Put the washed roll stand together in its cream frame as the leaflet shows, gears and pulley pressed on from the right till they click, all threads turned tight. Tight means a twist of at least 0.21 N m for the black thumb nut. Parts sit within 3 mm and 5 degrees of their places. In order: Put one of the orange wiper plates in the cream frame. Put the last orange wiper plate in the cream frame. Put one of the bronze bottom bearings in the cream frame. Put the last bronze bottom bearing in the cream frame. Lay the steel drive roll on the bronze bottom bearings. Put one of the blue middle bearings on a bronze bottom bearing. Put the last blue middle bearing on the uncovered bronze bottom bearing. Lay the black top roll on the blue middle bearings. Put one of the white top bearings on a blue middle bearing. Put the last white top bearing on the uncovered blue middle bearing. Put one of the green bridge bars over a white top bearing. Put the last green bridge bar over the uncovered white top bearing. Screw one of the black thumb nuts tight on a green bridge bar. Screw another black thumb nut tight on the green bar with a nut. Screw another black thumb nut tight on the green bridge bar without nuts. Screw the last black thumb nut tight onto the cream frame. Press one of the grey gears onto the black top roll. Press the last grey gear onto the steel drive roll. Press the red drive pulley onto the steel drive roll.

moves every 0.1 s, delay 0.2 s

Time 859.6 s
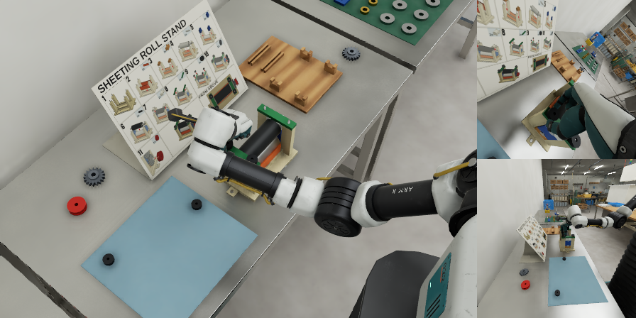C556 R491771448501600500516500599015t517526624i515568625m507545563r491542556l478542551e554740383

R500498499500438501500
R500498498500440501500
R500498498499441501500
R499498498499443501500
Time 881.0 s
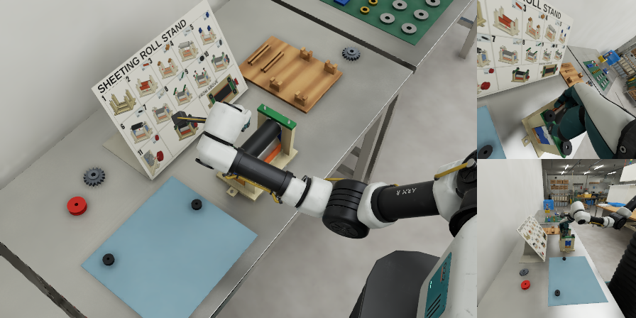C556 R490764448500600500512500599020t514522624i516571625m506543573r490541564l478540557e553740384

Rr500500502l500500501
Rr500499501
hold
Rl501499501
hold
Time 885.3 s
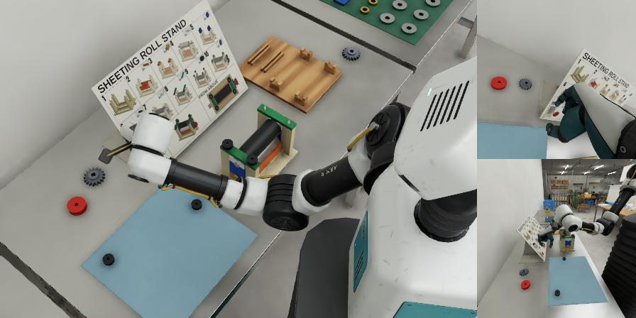C556 R437767433501600500441500581024t515519624i515574625m506543574r490540566l479539559e524746388

R493506480500480501500
R493505480499480500500
R492505480499480500500
R492505480500479500500
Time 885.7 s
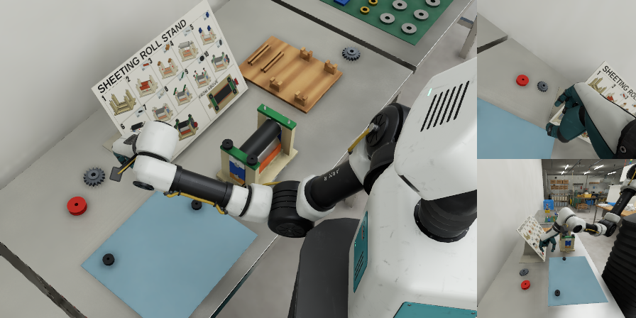C556 R434770425500600501421500561024t515519624i515574625m506543574r490540566l479539559e526747386

R493506480500480501500
R493506480500480501500
R493506480500480500500
R493505480500480500500
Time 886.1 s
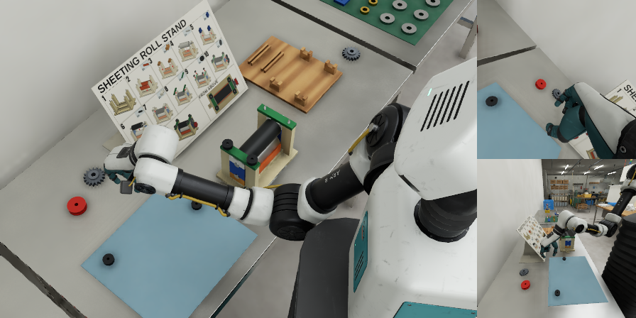C556 R431773417500600500407500536024t515519624i515574625m506543574r490540566l479539559e526747385

R493505480499480500500
R492505480499480500500
R492505480500480501500
R493505480500480501500
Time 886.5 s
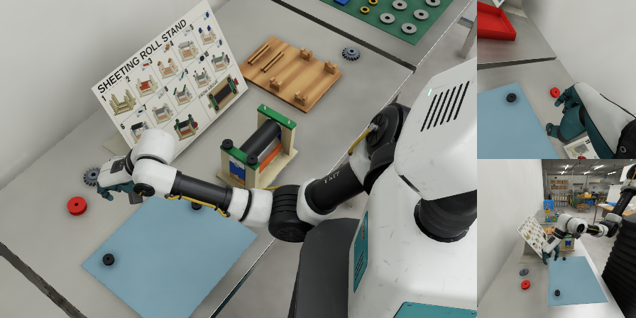C556 R428776409501600500400501508024t515519624i515574625m506543574r490540566l479539559e525746385

R493506479500480500500
R493505480500480500500
R492505480500480500500
R493506480499480500500
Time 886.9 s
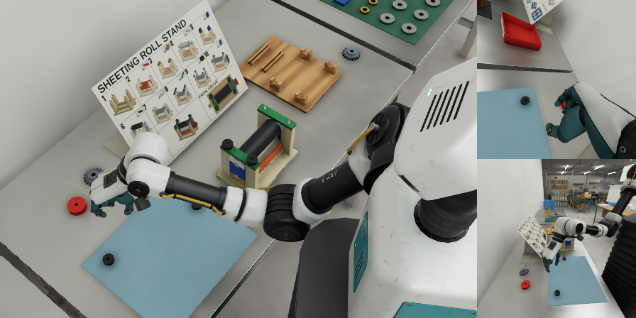C556 R425779401500600501402500480024t515519624i515574625m506543574r490540566l479539559e521745384

R493505480499480500500
R493506480500480500500
R493506481500481501500
R494508482500482501500
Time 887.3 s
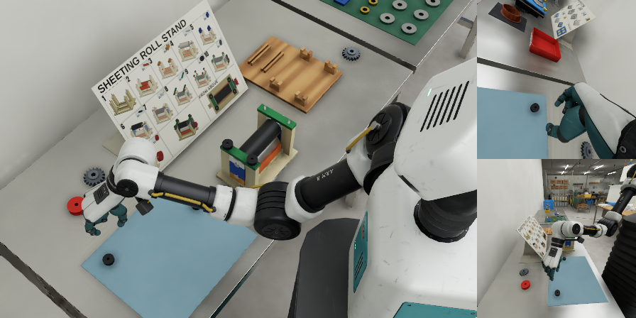C556 R422782394500600500412500453024t515519624i515574625m506543574r490540566l479539559e516741384

R496512486500486500500
R497515490500491500500
R499511494500496500500
hold
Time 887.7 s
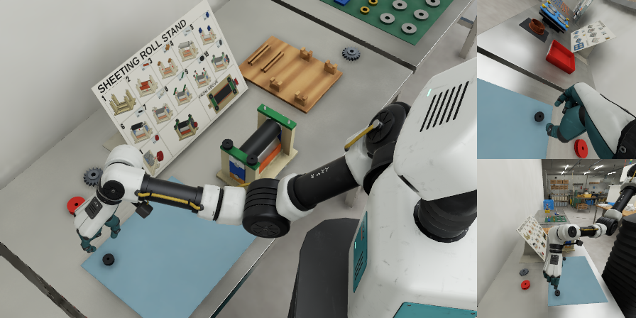C556 R419787388500600500424500435024t515519624i515574625m506543574r490540566l479539559e511738383

hold
R501498499500500500500
hold
hold
hold
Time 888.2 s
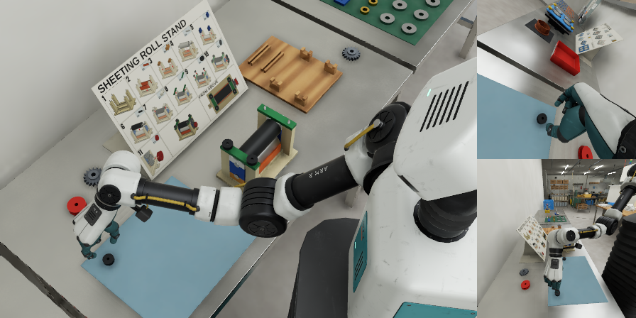C556 R419789387500600500426500433024t515519624i515574625m506543574r490540566l479539559e511737383

R501510499
R501521499
R501529499
R500528500
R500523499
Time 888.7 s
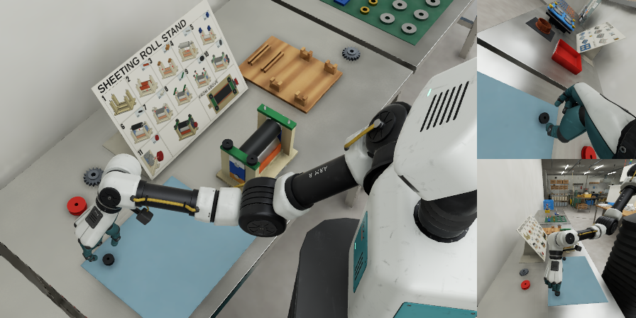C556 R419795387500600500426500433024t515519624i515574625m506543574r490540566l479539559e510737383

R501516499
R501507499
R501501499
hold
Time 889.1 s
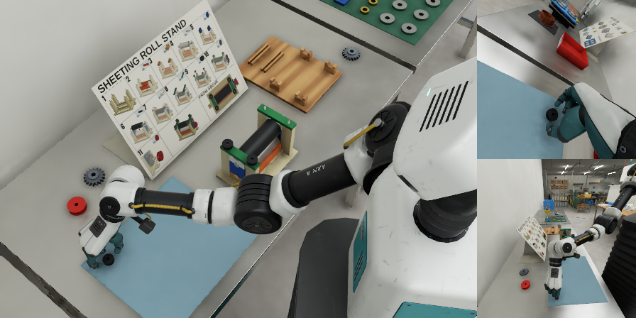C556 R419804387500600500426500433024t515519624i515574625m506543574r490540566l479539559e508735384

Rt500505500i500496500
hold
Ri500496500
Rt500503500i500496500
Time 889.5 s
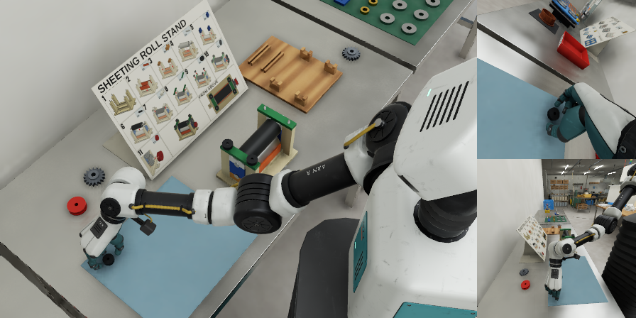C556 R419804387500600500426500433020t515523624i515572625m506543574r490540566l479539559e508735384

Ri500496500
Rt500503500i500496500
Ri500496500
Rt500503500i500496500
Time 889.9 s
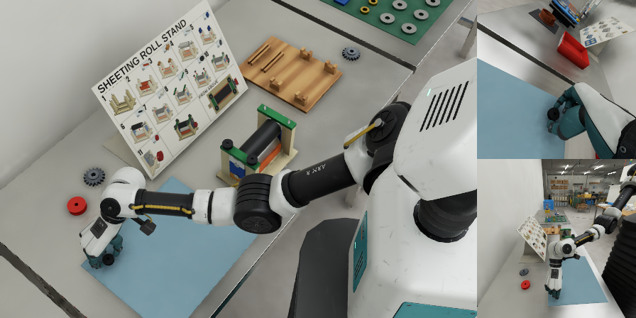C556 R419804387500600500426500433015t515526624i515568625m506543574r490540566l479539559e508735384

Rt499500500i500499500
Rt500504499i500495498m500500499r500500499l500500499
Rt501509498i501491497m500500497r500500497l500500497
Rt501510497i501490497
Rt501511498i501491498m500500497r500500497l501501497
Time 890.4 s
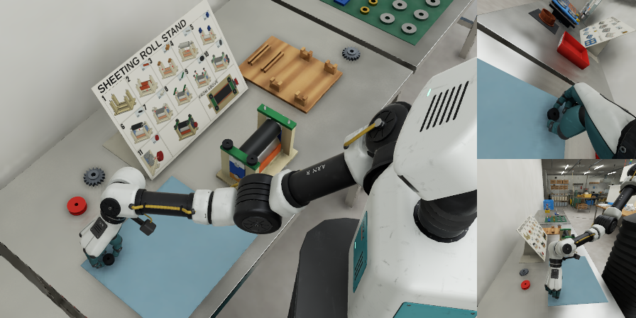C556 R419804387500600500426500433013t515526624i515566625m506543573r490540565l479539559e508735383

Rt501510498m500500497r500500497
Rm500500497l501501498
Rt501510498i501490498m500500497r500500497l500500498
hold
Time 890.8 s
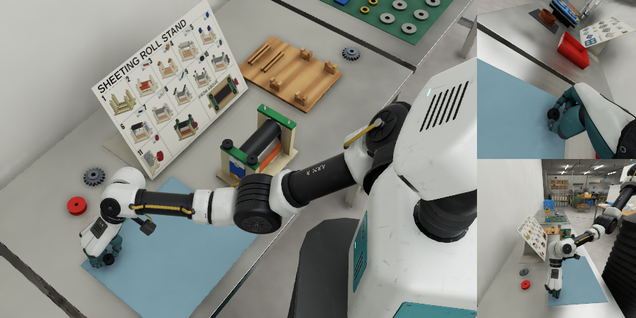C556 R419804387500600500426500433012t515528624i515566625m506543569r490540561l479540555e508735383

Rm500500497r500501497l500500498
R501493499
R501484499m500500497l500501498
R501478499m500501498r499501499
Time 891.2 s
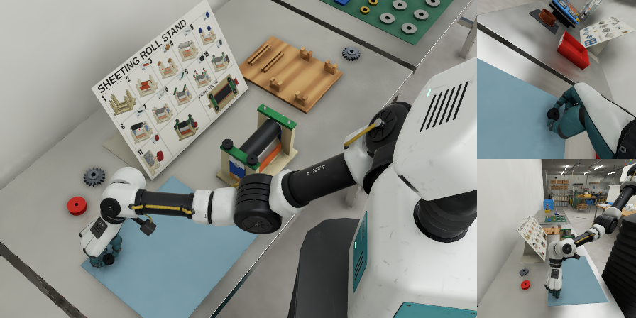C556 R419804387500600500426500433011t515528624i515565625m506543566r490540558l479540553e508735383

R501477499
R501482499
Rm500501499r500501499l500501500
hold
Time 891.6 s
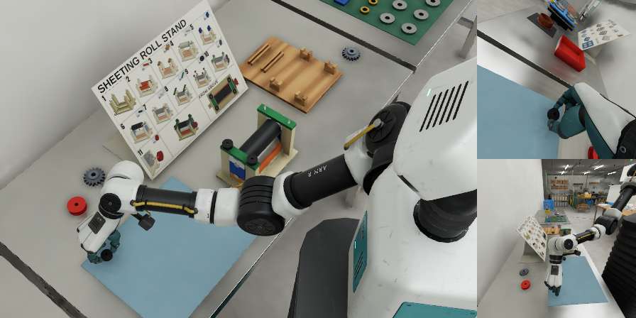C556 R419797387500600500426500433012t515528624i515565625m506544563r490541557l478541551e510737383

hold
B498499499
B491495495
R502497499 B482491490
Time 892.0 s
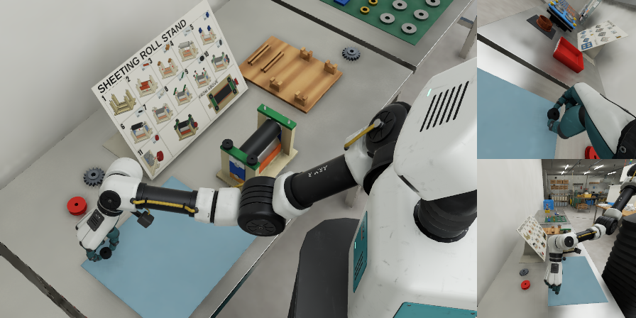C556 R419796387500600500426500433012t515528624i515565625m506545562r490542556l478542551e510737383

B472486484
B465482480
B459479477
B455478475
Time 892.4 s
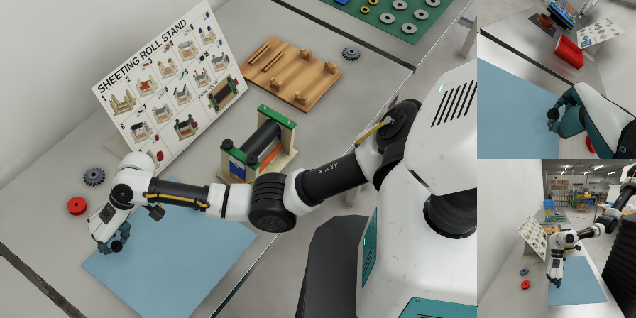C556 R430796395500600500423500436012t515528624i515565625m506545562r490542556l478542551e525738389

B454478474
B456478475
B459479477
B464482480
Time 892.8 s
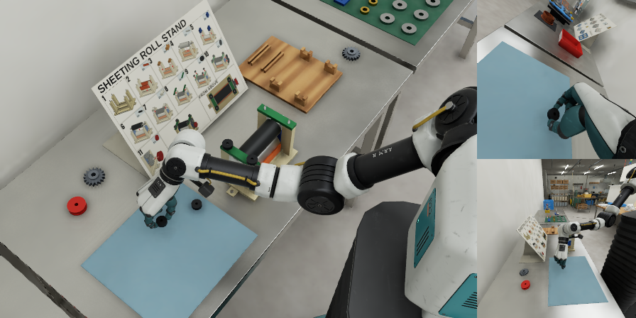C556 R457795412500600500419500442012t515528624i515565625m506545562r490542556l478542551e550737399

B471486483
B480490488
B490495494
hold
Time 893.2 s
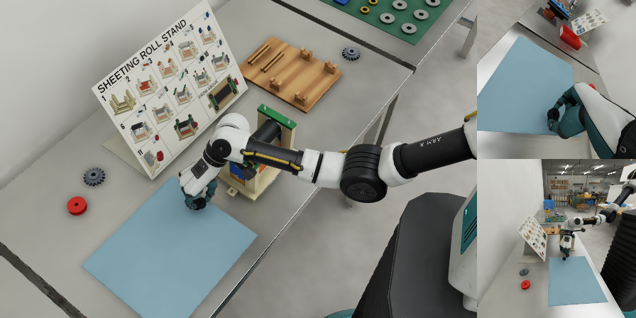C556 R477795422500600500416500447012t515528624i515565625m506545562r490542556l478542551e567737403

hold
hold
hold
hold
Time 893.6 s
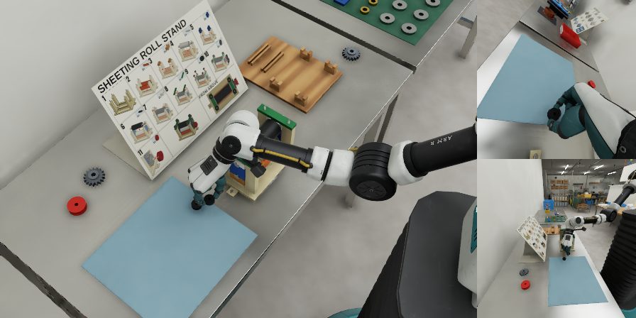C556 R478795423500600500415500447012t515528624i515565625m506545562r490542556l478542551e568737404

hold
hold
hold
R500497500
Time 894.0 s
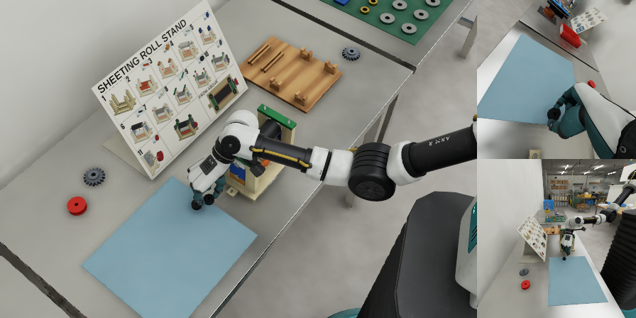C556 R479795423500600500415500447012t515528624i515565625m506545562r490542556l478542551e568737404

R504488504500499500500
R509476510500498500500
R513463516500497500500
R516456521500496500500
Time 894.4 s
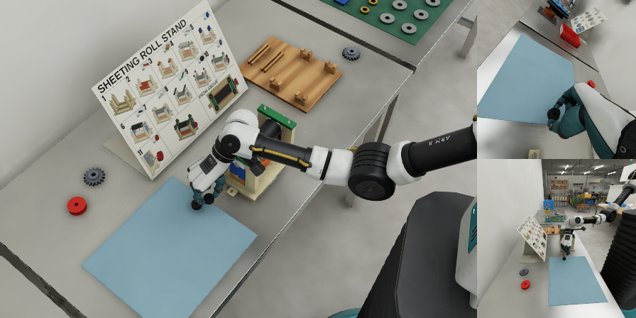C556 R479793425500600500416500446012t515528624i515565625m506545562r490542556l478542551e569737405

R517452523500495500500
R517452524500495499500
R519456527500495499500
R522462532500495500500
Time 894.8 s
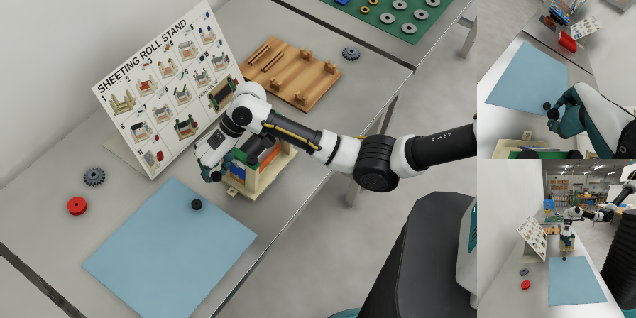C556 R485776434499600501419500442012t515528624i515565625m506545562r490542556l478542551e572737413

R527473538500495500500
R529483542499495500500
R531492545499495499500
R531496545500495499500
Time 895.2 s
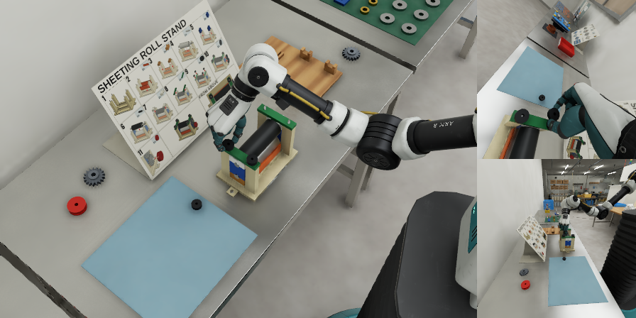C556 R494763447500600501423500436012t515528624i515565625m506545562r490542556l478542551e578733428

R532497545500496500500
R531497543500496500500
R529499540500496500500
R524501533500496500500
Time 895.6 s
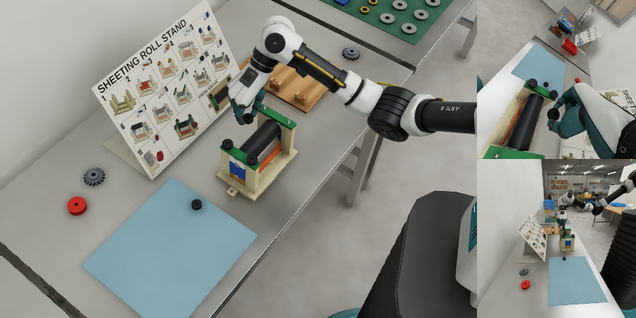C556 R506762466500600500427500431012t515528624i515565625m506545562r490542556l478542551e585727441

R517508522
R509513511
R504511503
hold
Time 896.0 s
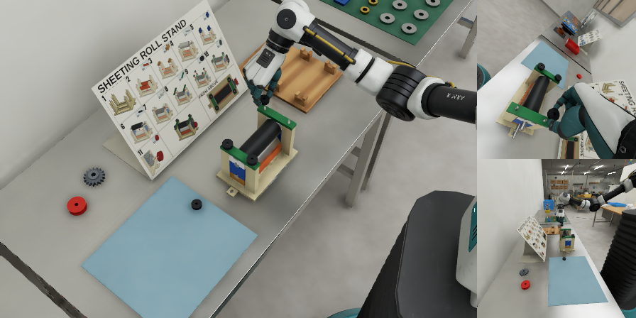C556 R514764479500600500430500428012t515528624i515565625m506545562r490542556l478542551e588723446

R501499499
hold
hold
hold
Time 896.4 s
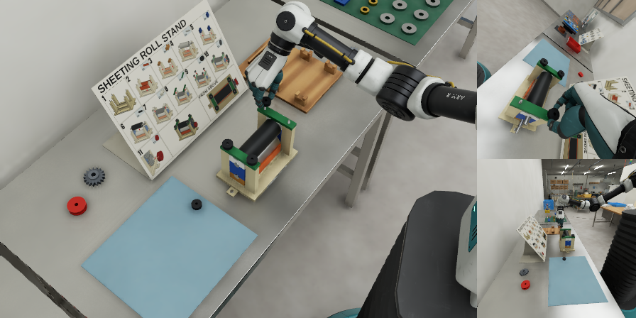C556 R515767480500600500430500428012t515528624i515565625m506545562r490542556l478542551e588724446

hold
R500500497
R499502497t502511497r500501499
R499502497
R500501498
hold
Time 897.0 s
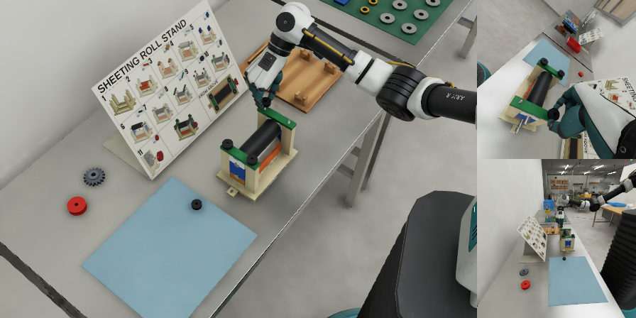C556 R514768479500600500430500428012t515528624i515565625m506545562r490543556l478542551e587724446

R501500498
R502499498
hold
R502498499
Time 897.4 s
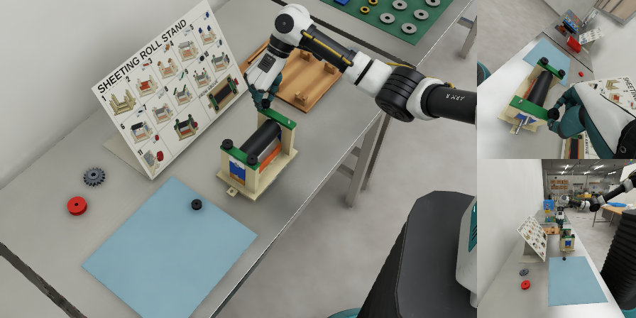C556 R514769479500600500430500428012t515528624i515566625m506545562r490543556l478542551e587724445

R501498500
R500499500
hold
R500499498
